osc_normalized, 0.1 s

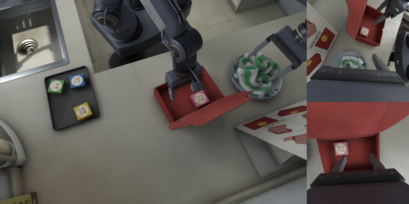R 508 -194 96, 22 -4 -97, -21 -98 0, 73. L 618 39 181, -15 -49 -86, -98 0 17, 92. Base. Camera 659 -453 748, -27 22 -94, 63 78 0

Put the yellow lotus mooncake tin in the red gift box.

[-0.092, -0.138, 0.005, 0.000, 0.000, 0.000, -0.33, 0.000, -0.002, 0.000, 0.000, 0.000, 0.000, -0.67, 0.000, 0.000, 0.000]
